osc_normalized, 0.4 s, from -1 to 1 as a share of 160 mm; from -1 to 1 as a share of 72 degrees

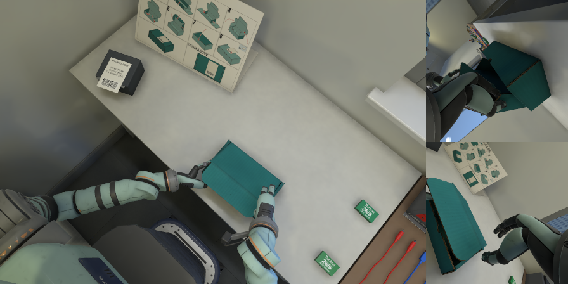R 426 -86 186, 20 0 -98, 88 44 18, 45, tips 13 10 105, 17 68 105, 3 68 105. L 423 99 96, 99 6 -14, -6 100 0, 0, tips 13 -31 103, 18 -40 105, 5 -42 101. Base. Camera 262 -49 1058, 21 19 -96, 69 -73 1

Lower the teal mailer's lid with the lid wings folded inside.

[-0.014, 0.320, -0.055, 0.215, 0.295, -0.228, -0.12, 0.000, 0.000, 0.000, 0.000, 0.000, 0.000, 0.000, 0.000, 0.000, 0.001, 0.003, -0.001, 0.000, 0.000, 0.000, 1.00, 0.006, 0.037, 0.025, 0.007, -0.031, 0.024, 0.000, 0.000, 0.000, 0.000, 0.000, 0.000]
